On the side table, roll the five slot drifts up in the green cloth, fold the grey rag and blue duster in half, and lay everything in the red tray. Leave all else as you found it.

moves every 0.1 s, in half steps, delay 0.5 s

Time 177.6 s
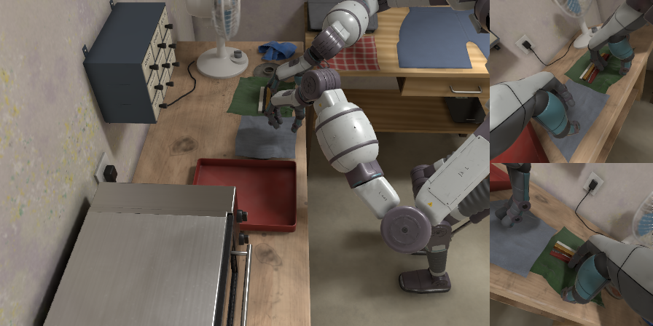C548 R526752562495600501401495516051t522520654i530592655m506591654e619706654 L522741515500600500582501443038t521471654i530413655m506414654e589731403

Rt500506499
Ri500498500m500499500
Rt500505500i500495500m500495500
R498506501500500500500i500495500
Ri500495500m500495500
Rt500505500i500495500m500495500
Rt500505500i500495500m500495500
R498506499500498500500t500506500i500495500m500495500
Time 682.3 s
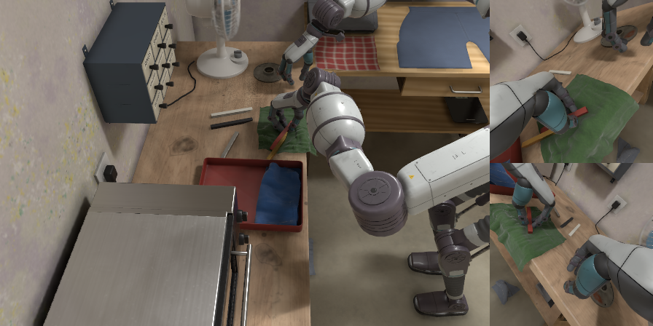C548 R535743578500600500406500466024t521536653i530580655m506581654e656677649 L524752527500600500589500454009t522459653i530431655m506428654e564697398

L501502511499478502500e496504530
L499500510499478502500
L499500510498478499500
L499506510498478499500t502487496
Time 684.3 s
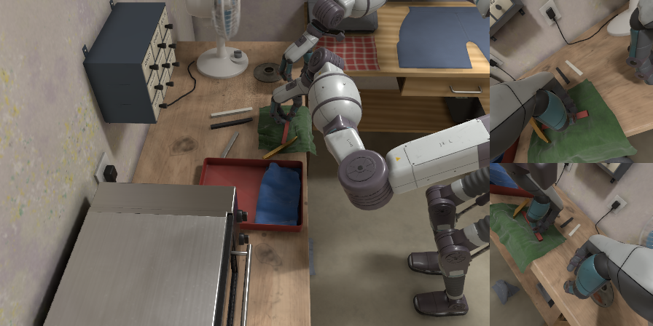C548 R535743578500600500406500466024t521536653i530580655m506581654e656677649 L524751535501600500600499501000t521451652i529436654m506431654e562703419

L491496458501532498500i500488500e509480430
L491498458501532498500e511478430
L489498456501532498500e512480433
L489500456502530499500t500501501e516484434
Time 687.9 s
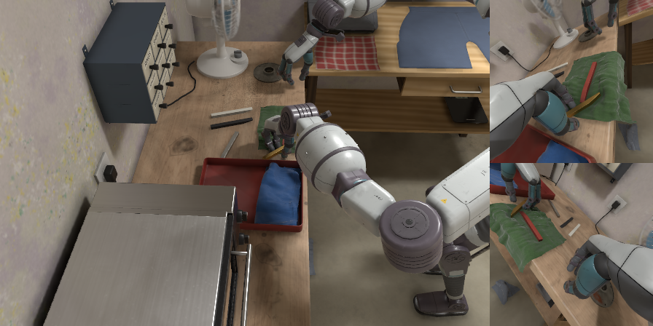C548 R535743578500600500406500466024t521536653i530580655m506581654e656677649 L516753499500600500554500416026t521465654i529419655m505419655e573688370

hold
hold
Lt500498500i500499501m500501500
Lt500495500i500502501m500505500
Lt500494500i500504500m500506500
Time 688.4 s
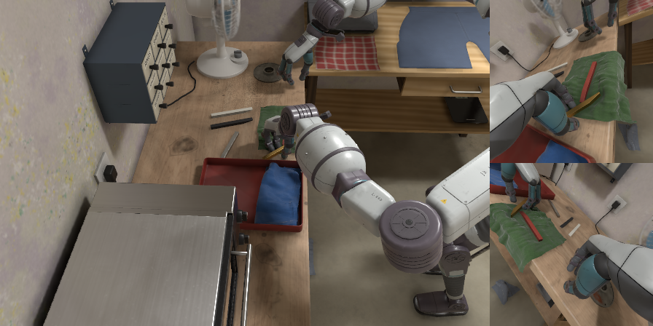C548 R535743578500600500406500466024t521536653i530580655m506581654e656677649 L516753499500600500554500416026t521465654i530420654m505420655e573688370

Lt500494500i500507500m500506500
Lt500494500i500507500m500506500
Lt500495500i500506500m500506500
Lt500495499i499501499m500506499
Li499505499m500503499
Lt501489496i499509497m501504497
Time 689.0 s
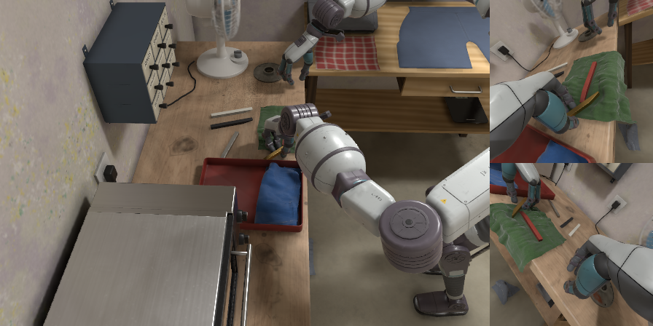C548 R535743578500600500406500466024t521536653i530580655m506581654e656677649 L516753499500600500554500416015t522459654i530423655m505425655e573688370

Lt501483494i500514496m501506497
Lt502481494i500514495
hold
Lm500507497
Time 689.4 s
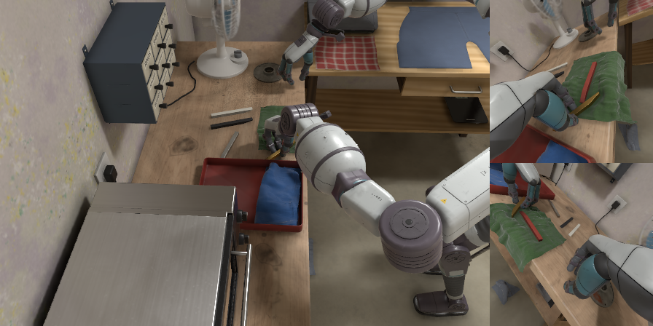C548 R535743578500600500406500466024t521536653i530580655m506581654e656677649 L516753499500600500554500416009t522457654i530426655m505430655e573688370

hold
hold
hold
hold
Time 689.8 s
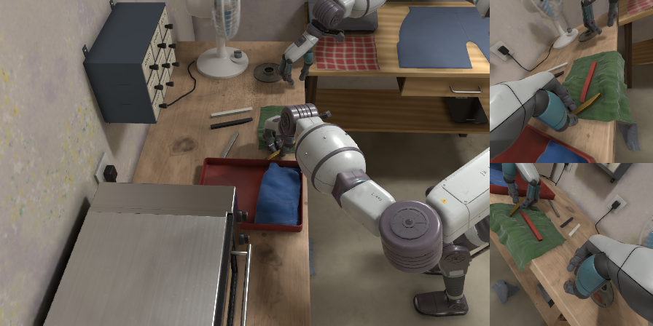C548 R535743578500600500406500466024t521536653i530580655m506581654e656677649 L516753499500600500554500416007t521456653i530428655m505430655e573688370

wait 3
L500496500
L500490500
L501482502
L502478507500498500500
L505478512501490502500
L510484517501482502500
L515490523503476503500
L515492529503474503500
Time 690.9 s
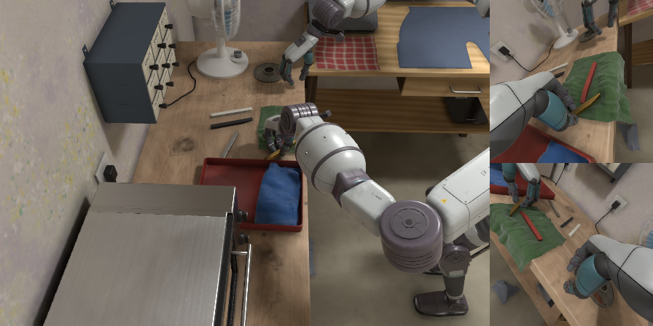C548 R535743578500600500406500466024t521536653i530580655m506581654e656677649 L516751499500600500554500416007t521456653i530428655m505430655e573687369

L516492531503474505500
L514494531503472505500
L515498529501472504500
L517500529501472504500
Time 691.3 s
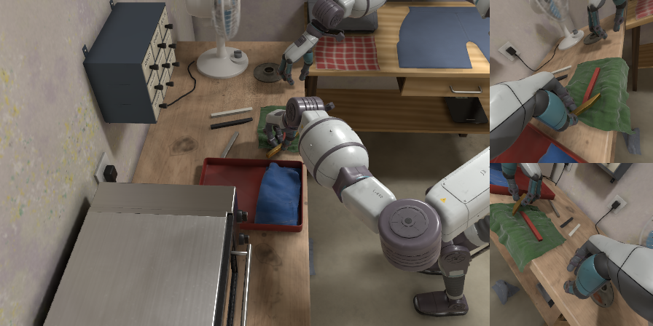C548 R535743578500600500406500466024t521536653i530580655m506581654e656677649 L518748502499600501564502423007t521456653i530428655m505430655e572688371

L517498529500472506500e490520537
L516500531502472507500e490520539
L514498531503472505500
L517500529501472504500
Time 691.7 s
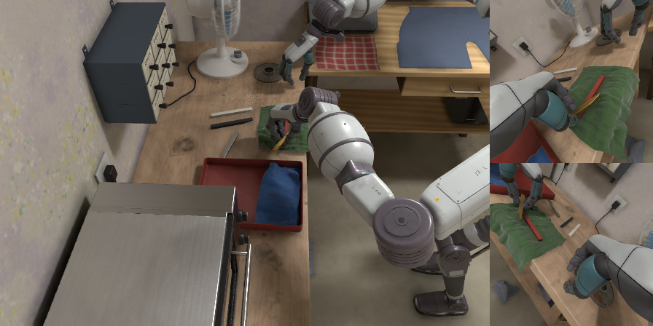C548 R535743578500600500406500466024t521536653i530580655m506581654e656677649 L521747508496600503578505437007t521456653i530428655m505430655e571693376

L515498529501472504500
L515500529501474504500
L514502526499476504500
L512504524499480504500
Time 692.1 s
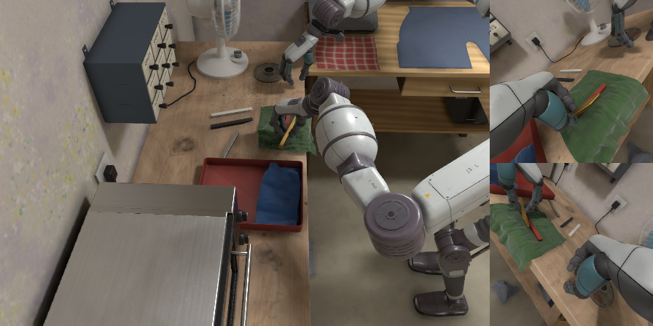C548 R535743578500600500406500466024t521536653i530580655m506581654e656677649 L524747515492600504589509455007t521456653i530428655m505430655e569698384

L512506518499486504500
L509506513499490502500
hold
hold
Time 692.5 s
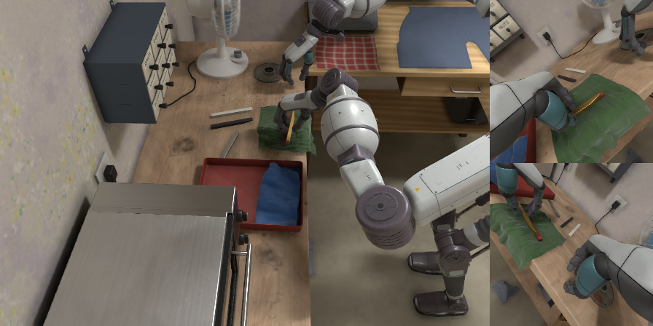C548 R535743578500600500406500466024t521536653i530580655m506581654e656677649 L527747521489599503596512473007t521456653i530428655m505430655e568704394

L498498499499500502500
Le496494499
hold
hold
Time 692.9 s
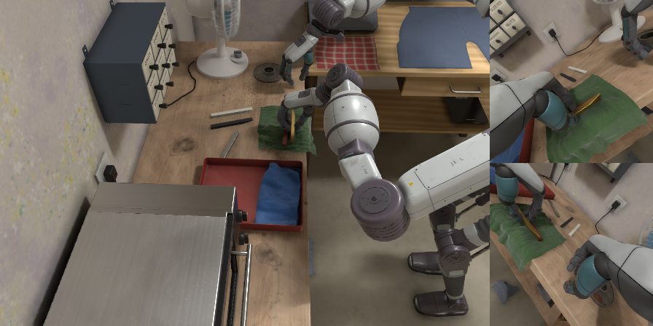C548 R535743578500600500406500466024t521536653i530580655m506581654e656677649 L529748523487599502597513481007t521456653i530428655m505430655e567707400

L498502499501504502500
L494504498502508507500
L494506498504510509500
L494506498504510507500
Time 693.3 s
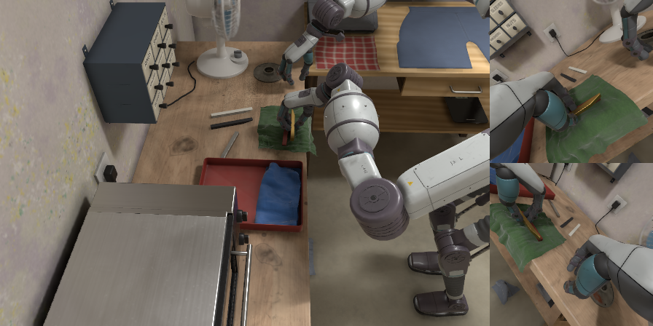C548 R535743578500600500406500466024t521536653i530580655m506581654e656677649 L529748523486599502597514481007t521456653i530428655m505430655e567706400

L496506499501506504500
L498504499
hold
L500500500502500501500
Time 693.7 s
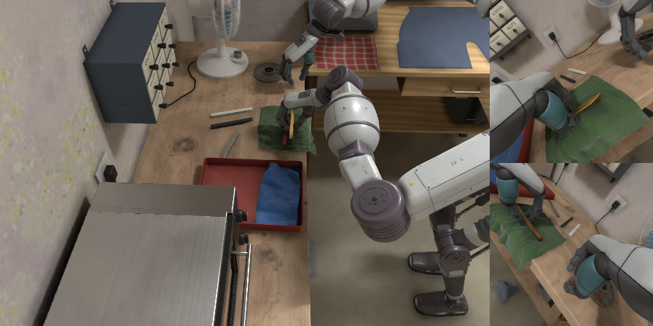C548 R535743578500600500406500466024t521536653i530580655m506581654e656677649 L527749523482598504596518477007t521456653i530428655m505430655e568706397

hold
hold
hold
L498502501
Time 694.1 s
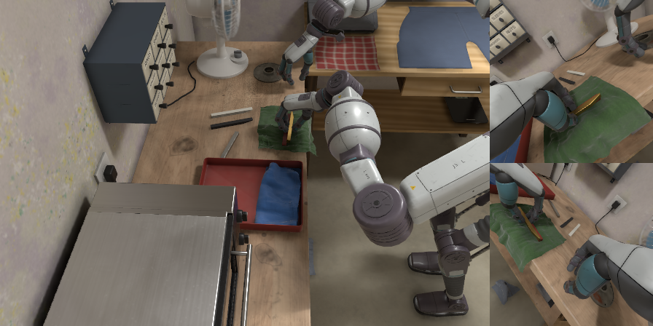C548 R535743578500600500406500466024t521536653i530580655m506581654e656677649 L527750523481598505595520474007t521456653i530428655m505430655e568706396

L498504501499500502500
L500504500
L500500500
L500498500
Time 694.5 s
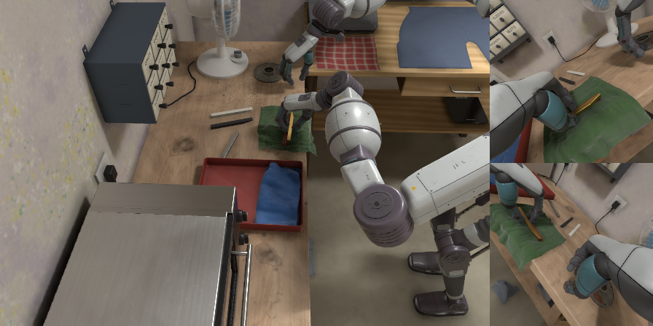C548 R535743578500600500406500466024t521536653i530580655m506581654e656677649 L527750523480598506595521475007t521456653i530428655m505430655e569707396

hold
hold
hold
hold
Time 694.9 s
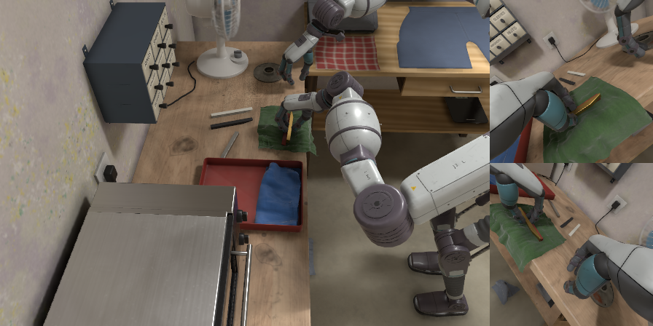C548 R535743578500600500406500466024t521536653i530580655m506581654e656677649 L527750523479598506594522475007t521456653i530428655m505430655e569707396

L501500498
L502500499499500502500
L504502499
L504504499
L502506499
L500498500
hold
